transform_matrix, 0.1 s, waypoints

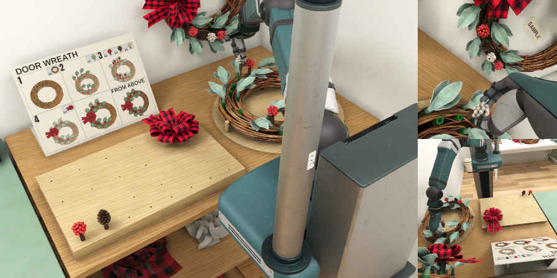R 742 -309 133, -3 -10 -99, 96 -29 0, 26, tips 15 26 124, 24 66 125, 7 67 125. Base. Camera -412 541 940, 66 -40 -64, -54 -84 -3
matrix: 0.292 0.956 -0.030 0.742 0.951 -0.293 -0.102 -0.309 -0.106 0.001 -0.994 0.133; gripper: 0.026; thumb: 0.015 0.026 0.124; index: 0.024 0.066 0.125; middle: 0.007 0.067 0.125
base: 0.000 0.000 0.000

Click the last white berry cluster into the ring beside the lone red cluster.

matrix: 0.290 0.956 -0.029 0.743 0.951 -0.292 -0.100 -0.309 -0.104 0.002 -0.995 0.121; gripper: 0.012; thumb: 0.021 0.062 0.108; index: 0.021 0.047 0.118; middle: 0.005 0.048 0.116
base: 0.001 0.000 0.000
